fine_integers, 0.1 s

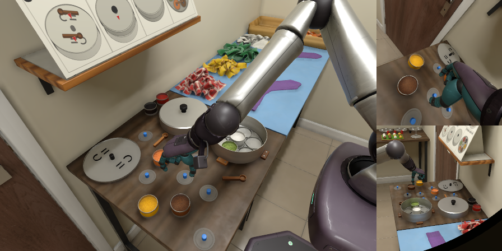R 487 148 932, -1 -1 -100, 94 34 -1, 44, tips 15 6 124, 15 87 126, 6 43 74, -10 40 66, -22 39 60. Base. Camera 226 444 1465, 44 -60 -67, -82 -57 -3
48741,14812,93165,-17982,-25753,189,4404,1478,623,12426,1488,8718,12552,605,4336,7440,-1020,4011,6623,-2155,3875,5979,0,0,0

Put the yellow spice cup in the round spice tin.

50623,21054,92192,-16627,-26687,78,4451,1473,633,12427,1491,8738,12551,607,4337,7451,-1022,3991,6552,-2131,3868,5987,-2,5,0
